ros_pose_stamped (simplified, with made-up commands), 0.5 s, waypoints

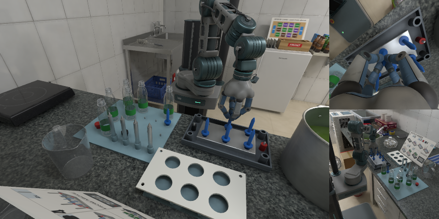R 373 271 107, 3 2 -100, 98 19 3, 6, tips 0 -13 156, 11 0 157, 0 12 157, -13 0 156. Base. Camera 978 228 484, -77 -32 -55, -39 92 1
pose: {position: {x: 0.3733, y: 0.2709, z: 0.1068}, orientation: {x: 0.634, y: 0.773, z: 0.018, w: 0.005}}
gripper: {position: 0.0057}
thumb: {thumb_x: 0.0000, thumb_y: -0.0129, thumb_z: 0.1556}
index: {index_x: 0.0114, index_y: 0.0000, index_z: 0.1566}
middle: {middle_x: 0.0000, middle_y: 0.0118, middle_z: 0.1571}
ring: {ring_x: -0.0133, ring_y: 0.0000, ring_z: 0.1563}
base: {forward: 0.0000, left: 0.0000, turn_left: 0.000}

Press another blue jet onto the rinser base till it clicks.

pose: {position: {x: 0.3737, y: 0.2708, z: 0.1066}, orientation: {x: 0.634, y: 0.773, z: 0.018, w: 0.005}}
gripper: {position: 0.0157}
thumb: {thumb_x: 0.0000, thumb_y: -0.0173, thumb_z: 0.1560}
index: {index_x: 0.0168, index_y: 0.0000, index_z: 0.1571}
middle: {middle_x: 0.0000, middle_y: 0.0160, middle_z: 0.1574}
ring: {ring_x: -0.0185, ring_y: 0.0000, ring_z: 0.1567}
